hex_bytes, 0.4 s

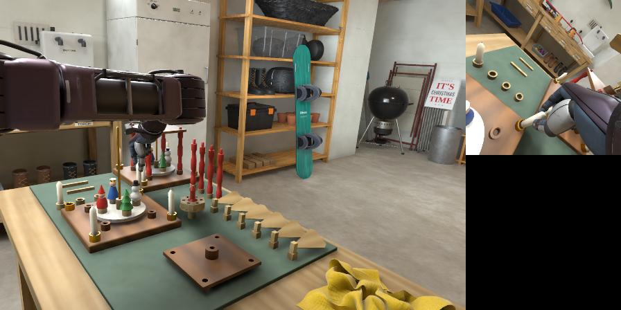R -251 308 943, 1 100 -1, -63 1 77, 4, tips 13 26 104, 13 49 105, 6 37 55, -8 35 49, -18 33 45. Base. Camera 422, 1 26 96, 100 -6 0

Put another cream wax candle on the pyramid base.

80A800859800800800FFF800800800800800800800800800800800800800800800800800800
